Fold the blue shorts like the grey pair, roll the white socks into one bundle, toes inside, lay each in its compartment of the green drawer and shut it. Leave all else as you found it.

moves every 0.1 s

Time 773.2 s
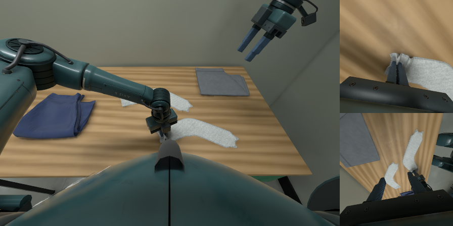C551 R562558354465594497499496400060e601502283 L489628315500600500589500545004e424539308 E500552

L503480504
L503476504
L503474505e499482499
L504475505
L504479503
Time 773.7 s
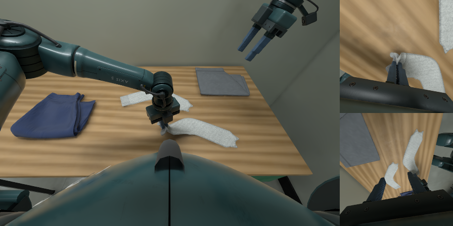C551 R562557354465594497499496400060e600502283 L491615318500600500589500545004e423531308 E500552

L502485502
L501492502
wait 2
L500500500
L500499500
L503493501
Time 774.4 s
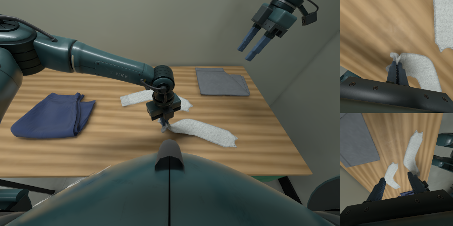C551 R562557354465594497499496400060e600502283 L491612318500600500589500545004e423528307 E500552

L506486503501500499500
L509481504502500498500
L511478504502500498500
L513474504502501499500
L514472505502501499500
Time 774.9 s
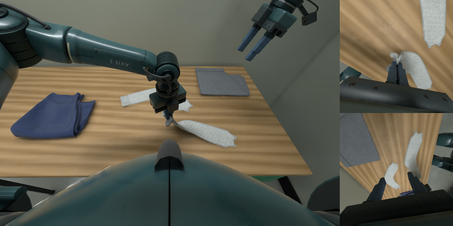C551 R562557354465594497499496400060e600502283 L496601320502600503589497545004e425524307 E500552

L514470505503501498500
L513469506503501498500
L514469506503500498500
L513469507503500498500
L512470508503501497500
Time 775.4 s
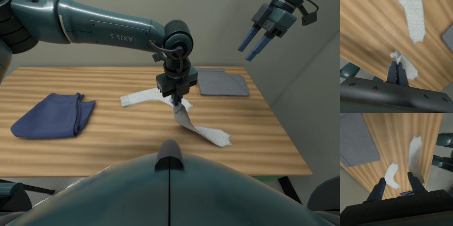C551 R562557354465594497499496400060e600502283 L503584324505599509590491544004e429516306 E500552

L509471509503501497500
L507473509504501497500
L505475509504501498500
L503475512504501498500
L501476516504501497500
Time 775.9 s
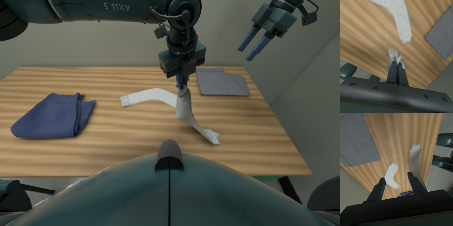C551 R562557354465594497499496400060e600502283 L507570329510598515590484541004e429510304 E500552

L500476521505501497500
L500476524505501497500
L501476526505501496500
L501477528505501496500e501493498
L501480529506501497500
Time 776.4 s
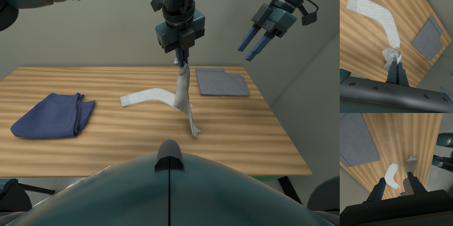C551 R562557354465594497499496400060e600502283 L507557342517596523589475538004e429507303 E500552

L501483528506501497500
L501488525505501497500
L500493523504501497500
L498499520502500499500
L496503518500500502500
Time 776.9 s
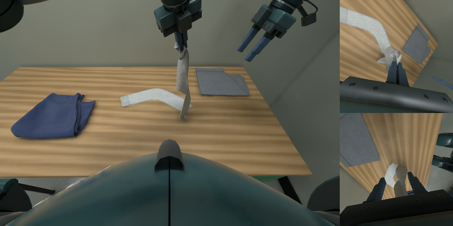C551 R562558354465594497499496400060e601502283 L507552355521593530589469534004e431508303 E500552

L493508518498500503500
L490513518498500502500
L486517518499500502500
L484518518499500502500
L482521518499500502500
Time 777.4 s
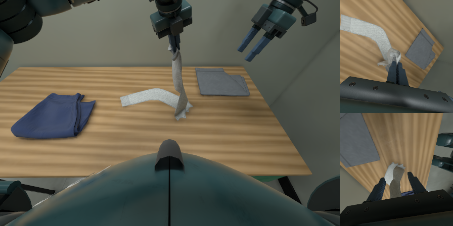C551 R562558354465594497499496400060e601502283 L501559365516595527590474535004e433513305 E500552

L480523517499500502500
L478525516499500502500
L478525515
L477526514500500502500
L476527512499500503500
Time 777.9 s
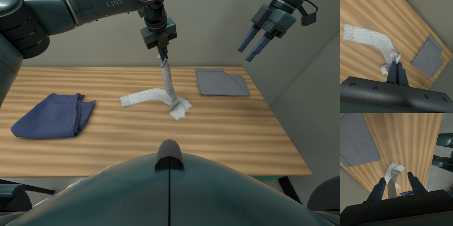C551 R562558354465594497499496400060e601502283 L490572374513596526591478536004e430520307 E500552

L477526510
L477525508499500502500
L477524505498500503500
L479523503498500503500
L479522501498500502500
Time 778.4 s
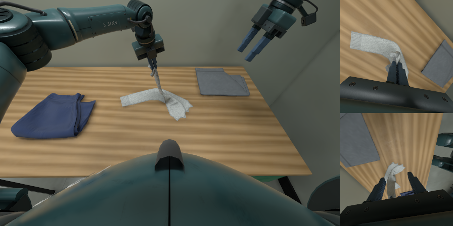C551 R562558354465594497499496400060e600502283 L477586377508597523592484536004e425527308 E500552

L478522499497500502500
L477523498496500502500
L476524498495500502500
L475524497494500501500
L474524497494500502500
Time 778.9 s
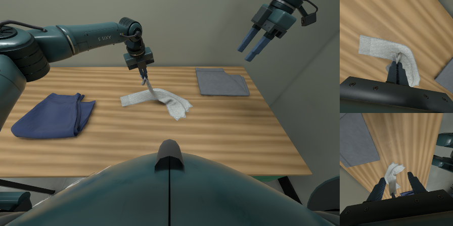C551 R562558354465594497499496400060e600502283 L465599376505599515592489537004e420533307 E500552

L474524497495500502500
L475523496495501502500
L476522496495500502500
L478520496495500502500
L480519497495500502500
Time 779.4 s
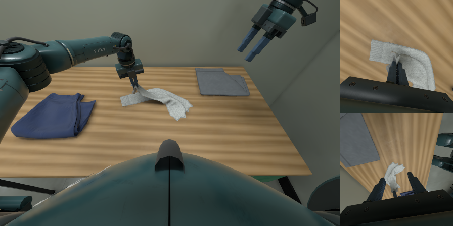C551 R562558354465594497499496400060e601502283 L452611374502600505593496538004e418540306 E500552

L482516498496500502500
L486513498497500502500
L489510498498500501500
L494506498
hold
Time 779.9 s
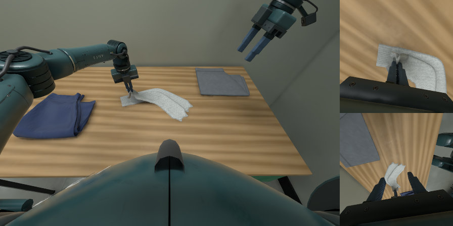C551 R562558354465594497499496400060e601502283 L445617373500600500593500538004e417543306 E500552

hold
hold
hold
L497504499499501500500
L494509497
L492513495500501501500
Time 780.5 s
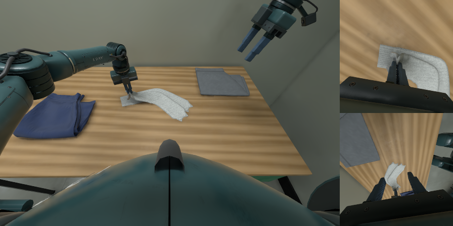C551 R562558354465594497499496400060e600502283 L443620372500600500593500537004e417544306 E500552

L490515494500502501500
L492515495
L494513496500501500500
L497511498
L499510499
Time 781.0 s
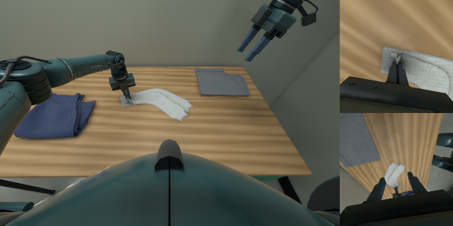C551 R562558354465594497499496400060e601502283 L440627370500600500594500535004e414547305 E500552

L500507500
L500505500500500500510
L500503500500500500507
L500502500500500500509
L500500501
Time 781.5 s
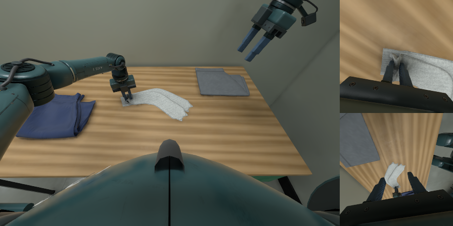C551 R562558354465594497499496400060e601502283 L440629370500600500594500535020e415549305 E500552

hold
hold
L500500500500500500510
hold
hold
hold
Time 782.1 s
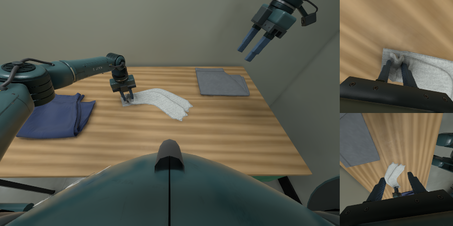C551 R562558354465594497499496400060e600502283 L440629370500600500594500535030e415549305 E500552

L500500500500500500510
hold
hold
hold
L500500500500500500510
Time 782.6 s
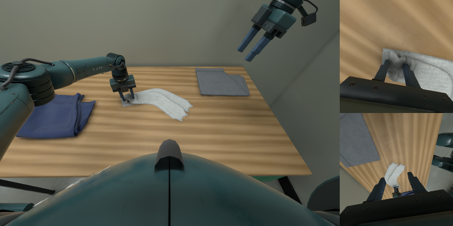C551 R562558354465594497499496400060e601502283 L440628370500600500594500535040e415549305 E500552

hold
hold
hold
L500500500500500500510
hold
hold
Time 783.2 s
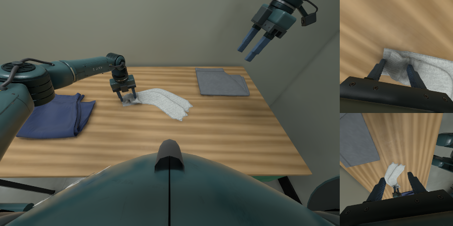C551 R562558354465594497499496400060e601502283 L440628370500600500594500535060e415549305 E500552

hold
L500501500
L500502500
L501503500
hold
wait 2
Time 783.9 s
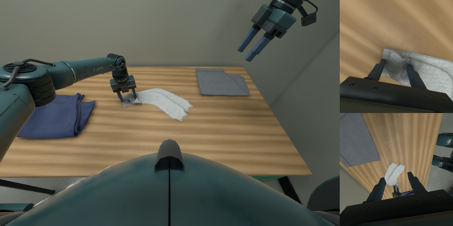C551 R562558354465594497499496400060e601502283 L440629370500600500594500535060e415549305 E500552

L500502500500500499500
hold
L500502500501500499500
L500503500501500499500
L500503500500500499495
